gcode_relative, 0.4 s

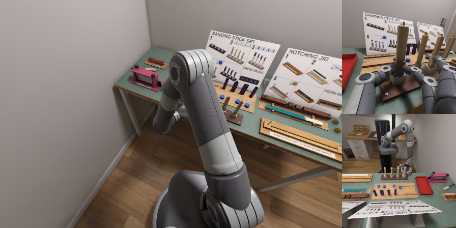R 588 81 64, 74 -67 -6, -67 -74 3, 13, tips 0 -18 174, 30 95 176, 0 18 177, -30 94 176. Base. Camera 12 167 715, 57 8 -82, 13 -99 0

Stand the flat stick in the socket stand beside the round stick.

G91 G1 X-0.4 Y-0.3 Z-13.9 A0.0 B0.0 C0.0 S0.2
M100 (middle) 0.0 1.4 0.9
